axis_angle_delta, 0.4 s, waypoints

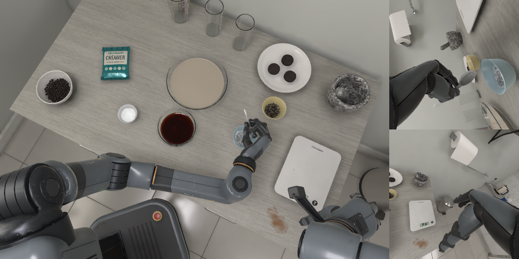R 618 3 406, 0 0 -100, 100 0 0, 96, tips 17 -13 122, 29 106 123, 6 107 125, -18 107 121. L 594 284 132, 7 92 -37, -100 4 -8, 0, tips 17 -40 123, 24 -56 124, 6 -53 122, -14 -43 57. Camera 364 108 1053, 6 23 -97, 95 -32 -1

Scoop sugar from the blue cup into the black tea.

right position: 0.1 0.0 -0.1
left position: 0.4 0.2 -3.7; rotation: -0.30 0.61 0.73 7.8; thumb: 0.1 -1.2 -0.4; index: 0.0 0.6 -0.2; middle: 0.0 0.6 -0.3; ring: 0.0 0.0 0.0
